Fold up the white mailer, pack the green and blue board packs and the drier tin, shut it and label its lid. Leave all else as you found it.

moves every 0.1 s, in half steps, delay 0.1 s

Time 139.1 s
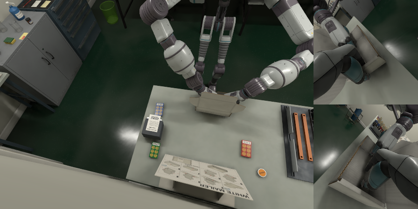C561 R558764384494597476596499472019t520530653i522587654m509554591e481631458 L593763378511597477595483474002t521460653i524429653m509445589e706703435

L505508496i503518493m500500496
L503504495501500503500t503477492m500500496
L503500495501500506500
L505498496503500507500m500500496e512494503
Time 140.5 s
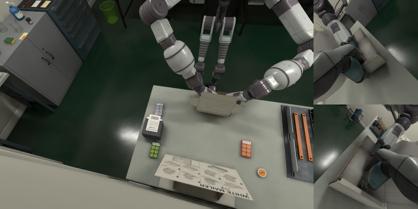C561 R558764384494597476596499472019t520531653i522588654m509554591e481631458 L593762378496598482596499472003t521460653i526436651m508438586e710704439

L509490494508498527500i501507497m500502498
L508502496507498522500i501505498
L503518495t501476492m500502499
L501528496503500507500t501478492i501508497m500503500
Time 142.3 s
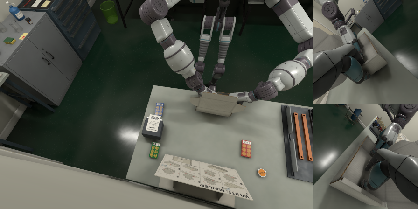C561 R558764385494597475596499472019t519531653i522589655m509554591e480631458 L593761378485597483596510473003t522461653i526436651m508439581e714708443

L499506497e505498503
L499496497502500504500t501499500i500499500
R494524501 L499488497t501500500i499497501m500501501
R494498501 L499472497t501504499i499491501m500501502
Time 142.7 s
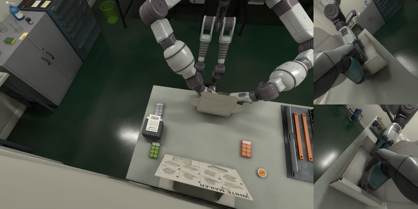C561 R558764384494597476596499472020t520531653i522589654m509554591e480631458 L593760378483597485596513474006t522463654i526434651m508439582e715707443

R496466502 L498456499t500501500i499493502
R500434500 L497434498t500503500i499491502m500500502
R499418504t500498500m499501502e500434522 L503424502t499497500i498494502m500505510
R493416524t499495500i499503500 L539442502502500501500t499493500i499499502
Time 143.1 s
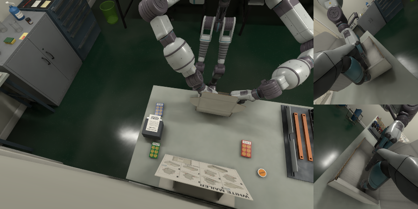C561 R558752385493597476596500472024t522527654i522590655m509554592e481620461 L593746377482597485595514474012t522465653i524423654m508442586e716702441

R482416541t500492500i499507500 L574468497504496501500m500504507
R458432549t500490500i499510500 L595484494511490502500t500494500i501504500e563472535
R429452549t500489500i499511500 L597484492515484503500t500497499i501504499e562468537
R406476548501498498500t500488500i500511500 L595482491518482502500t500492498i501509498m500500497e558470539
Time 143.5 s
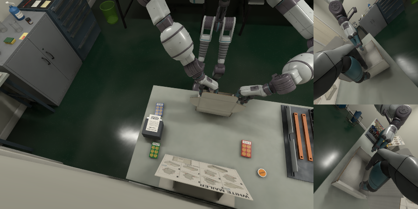C561 R549737394493597476596500472040t521517654i521600655m508555593e473607473 L611740377481598489597517481001t522457653i524426655m508446593e728696448

R396492541501496498500t500491500i500508500e408526583 L592480492518480502500t500501500i499500500m501500500e553472540
R390506539501494498500 L594484493518480502500t500497499i500503499m500500499e551470539
R392506536500494500500e414548589 L588484491517482504500t500503501i500497501m500500502
R396504537500494500500e417558596 L557492494511490502500t500499500i500502500m499500500
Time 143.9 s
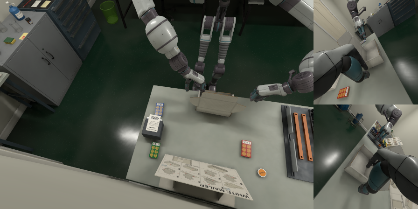C561 R526736402495597475597499476052t522508654i521608655m508555593e453614492 L630735376479598499598521497000t522455652i524429654m509446592e739689457

R396504534500496500500e418576602 L523500498504496501500t501495499i501506499m500500497
R389508522500496500500e426592597 Lt500500501i500499500m500500501
R387510504498496499500e442596584 Lm500500501e498496499
R393522484500496500500e462602549 Li499495501
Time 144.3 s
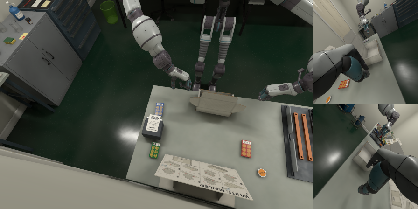C561 R507736406496596474598499479052t521508654i521608655m508555593e438632512 L633734376479598500598521499000t522454653i525431654m508446592e740688458

R401518458500496500500e483580515
R410524440500494500500 Lt500501500
R418524428
R421528423497496501500
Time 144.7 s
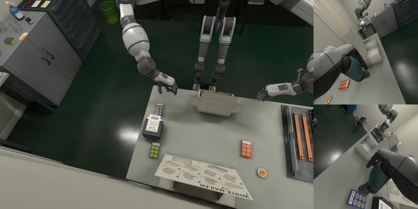C561 R486740397498596473598498483052t521508654i521608655m508555593e436645511 L633734376479598500598521499000t521456654i524428655m508446593e740688458

R426524427497496501500
R453516455
R485506483 L500500500
R501500498499500502500
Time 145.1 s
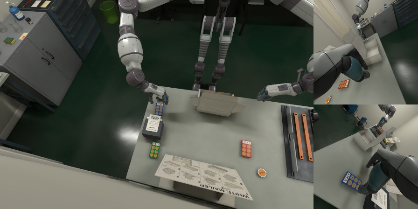C561 R474744385499596473599497485052t521508654i521608655m508555593e439650503 L633735375479598500598521499000t521457654i524428655m508446593e740688458

hold
hold
hold
hold
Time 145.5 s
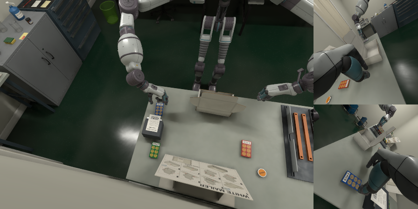C561 R474743385498596472599498485052t521508654i521608655m508555593e439650503 L633735376479598500598521499000t521457654i524428655m508446593e740688458

R500502500 L499500502
R500502500 L499498504
hold
hold
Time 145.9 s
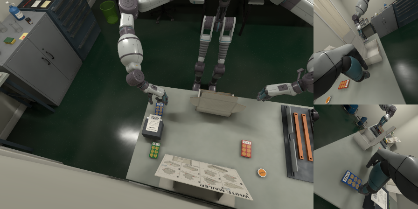C561 R474744385498596472599498485052t521508654i521608655m508555593e440650503 L633734376479598500598521499000t521457654i524428655m508446593e740688458

hold
Lt500501500i500498501m500500501
R500502500 Lt499512502i499485503m500499512
Lt499530503i501466503m499489535
Lt500547500i503453499m497456555
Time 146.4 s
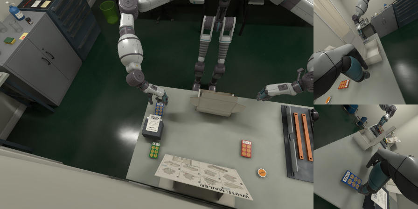C561 R474744384498596472599498485052t521508654i521608655m508555593e440651503 L633734376479598500598521499010t521463655i523419657m508446600e740688458

Lt501541497i505466498m498430547
Lt501528496i505475495m499437525
Lt501515497
Lm500487500
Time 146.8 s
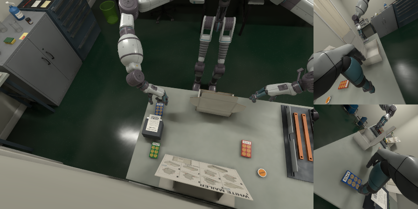C561 R474744384498596472599498485052t521508654i521608655m508555593e440651503 L633734376479598500598521499113t521509653i529375655m506377655e740688458

Lt500503499
Rt500499500i500501500 Li501496499
Rt500495500i502506500m500500511
Rt500488500i505514500m499510535
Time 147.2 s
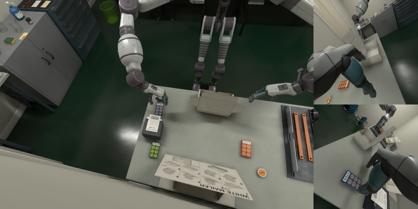C561 R474744384498596472599498485053t521508654i521608655m508555594e440651503 L633734376479598500598521499119t522514652i530372654m506370655e740688458

Rt500483499i507515500m498544555
Rt500483498i507515498m498570547
Rm499563525
Ri502505499m500532506
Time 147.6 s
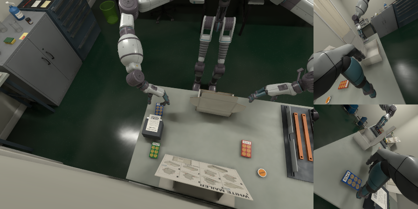C561 R474744384498596472599498485107t521489652i529626654m506607653e440651503 L633734376479598500598521499119t521514652i530370654m506370655e740688458

Rm500513500
hold
hold
hold
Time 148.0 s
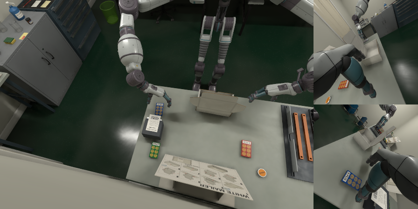C561 R474744384498596472599498485119t521486652i530630654m506629655e440651503 L633735376479598500598521499119t521514652i530370654m506370655e740688458

hold
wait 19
R497516498510498499500t500507502i500495501m500498500 Lt500492502i500505501m500502500
R494534498518498498500t500511502i500491501m500494500 Lt500489502i500508501m500506500
R493544496524498497500t500513501i500489501m500491500 L501502498t500487501i500510500m500509499
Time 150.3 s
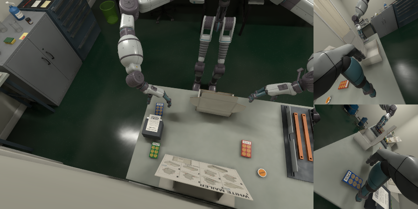C561 R474747385499598479599498486113t521492653i530624655m506627655e442652498 L633734376479598500598521499114t522508653i530376655m506372655e740688458

R493544496524496497500t500512500i500490500m500490500 Lt500488500i500510500m500511500
R495542497522496496500t500509500i500490500m500489500 Lt500490500i500510500m500511500
R494542498521498497500t500504500i500491500m500489500 Lt500490500i500510500m500511500
R497540498516498498500t500504500i500496500m500495500 Lt500490500i500511500m500511500
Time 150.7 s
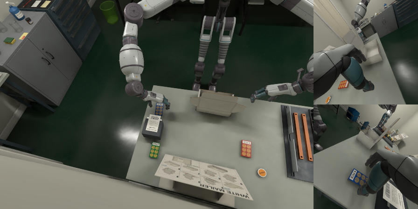C561 R472756385503600495599497488087t522504654i530611655m506614655e448658488 L633735376479598500598521499086t522494654i530389655m506386654e740688458

R499538497510498499500t500503500i500497500m500496500 Lt500489500i500511500m500511500
R498538499t500502500i500499500m500499500 Lt500490500i500511500m500511500
R498532499502500501500t500509500i500494500m500496499e512512486 Lt500491500i500511500m500511500
R499520502t500501500i500499500m500498500 Lt500492500i500511500m500511500
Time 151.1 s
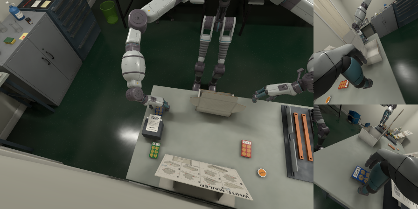C561 R472764385503600500599497488080t522508654i530608655m506610655e452663483 L633735376479598500598521499060t522482654i530402655m506400654e740688458

Rt500504500i500497500m500498500 Lt500492500i500511500m500511500
Rt500497500i500502500 Lt500491500i500511500m500511500
Ri500502500 Lt500491500i500511500m500511500
Lt500490500i500511500m500511500
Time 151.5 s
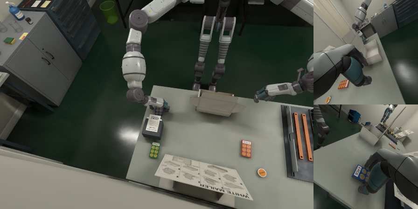C561 R472765385502600500599498488078t521509654i530607655m506608655e453663482 L633735376479598500598521499036t522472654i530416655m506414655e740688458

Rt500497500 Lt500489500i500511500m500511500
Rt500497499 L500498500t500489500i500506500m500511500
Rt500497499 Lt500494500i500505500m500505500
Lt500495500m500504500
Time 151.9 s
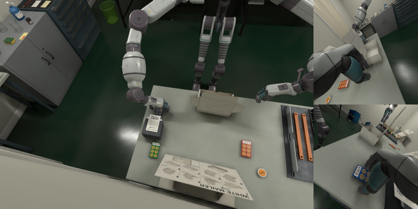C561 R472765385502600500599498488080t521507653i530608655m506608655e452663482 L633734376479598500598521499013t522460654i530427655m506426655e740688458

Rt500498500 Lt500498499i500503499
Lt500493498i500505499m500503499
Lt499498500i500499500m500501500
Rt500505500i500498500m500497500 Li500498501
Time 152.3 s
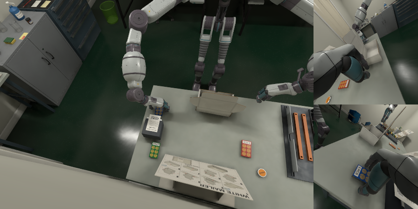C561 R472765385502600500599498488081t521506653i530608655m506608655e452663482 L633734376479598500598521499005t522455653i530430654m506429654e740688458

Rt500506500i500496500m500495500 Lm500499500
Rt500506500m500495500
Rt500506501i500496500m500495500
Rt500506501i500496500m500495500
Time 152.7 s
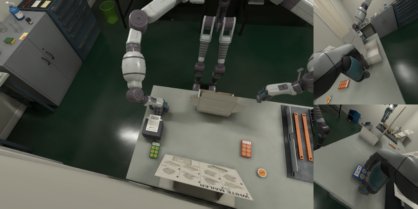C561 R472765385502600500599498488072t521510653i530604655m506603655e452663482 L633734376479598500598521499008t521456654i530427655m506428654e740688458

Rt500505500i500496500m500495500
Ri500495500m500495500
Rt500504500i500495500m500495500
Rt500505500i500495500m500495500
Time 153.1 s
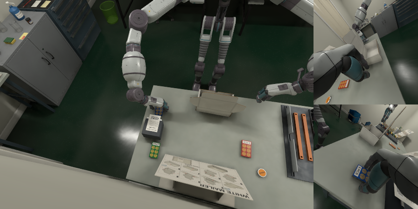C561 R472765385502600500599498488063t521514653i530598655m506597655e452663482 L633734376479598500598521499008t521456654i530427655m506428654e740688458

Ri500495500m499500500
Rt500505500i500495500m500501500
Rt500505500i500494500m500502500
Rt500505500i500494500
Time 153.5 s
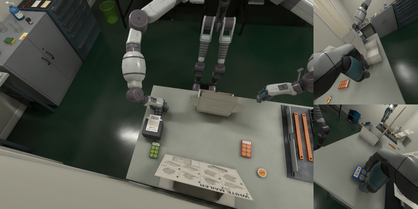C561 R472765385502600500599498488056t521517653i530592655m506596655e452663482 L633734376479598500598521499008t521456654i530427655m506428654e740688458

Rt500505500i500494500
Ri500497499m500498499
Rt501511499i500494498m500496499
Rt501518498i500490498m500494499
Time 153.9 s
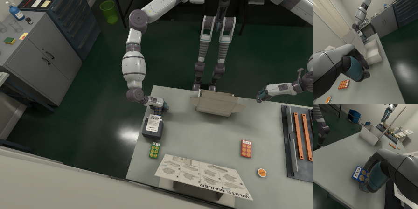C561 R472765385502600500599498488054t521518653i530590655m506595654e452663482 L633734376479598500598521499008t521456654i530427655m506428654e740688458

Rt502519497i500489498m500495499
Rt502519497i500487498m500495499
Rt502519497i499485497
hold
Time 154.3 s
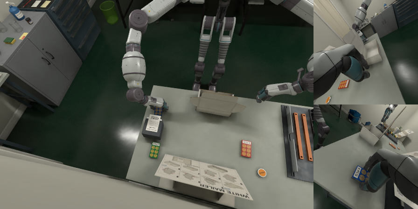C561 R472765385502600500599498488050t521521653i530590655m506592654e452663482 L633734376479598500598521499008t521456654i530427655m506428654e740688458

hold
R501488498
R501466498
R501432498
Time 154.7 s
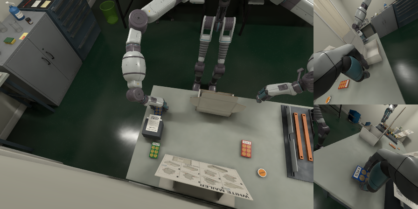C561 R472762384502600500599498489050t521521653i530590655m506592654e452661483 L633734376479598500598521499008t521456654i530427655m506428654e740688458

R504406505
R519398515500502500500
R533410529
R554438548500506500500e468446555
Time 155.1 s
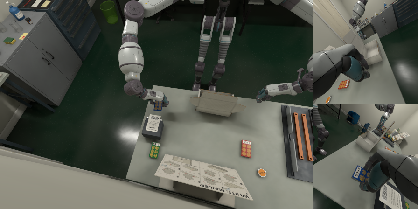C561 R476743388502600500599498488050t521521653i530590655m506592654e447649490 L633734376479598500598521499008t521456654i530427655m506428654e740688458

R569466563501508498500e468454563
R577486568501510498500
R581496566501510498500
R590498555501510498500
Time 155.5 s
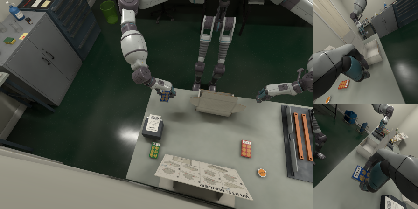C561 R491738401501600500598499481050t521521653i530590655m506592654e440641503 L633734376479598500598521499008t521456654i530427655m506428654e740688458

R597498538499508497500
R602500513499508497500
R605502493501510498500e521478461
R604502478500510500500
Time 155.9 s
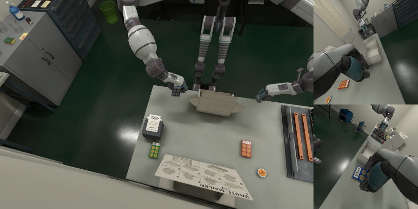C561 R512738406502600500596498474050t521521653i530590655m506592654e442638501 L633734376479598500598521499008t521456654i530427655m506428654e740688458

R600500468500510500500
R600500466500510500500
R598500464498508499500
R601500464498508499500
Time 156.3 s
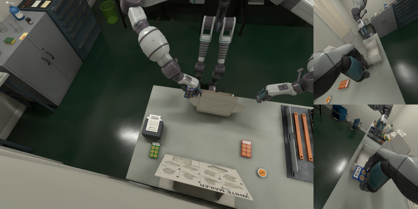C561 R536739399502600500594498467050t521521653i530590655m506592654e451633487 L633734376479598500598521499008t521456654i530427655m506428654e740688458

R601500464498510499500
R601500464498510499500 L500500500
R598500464500508500500
R599500463
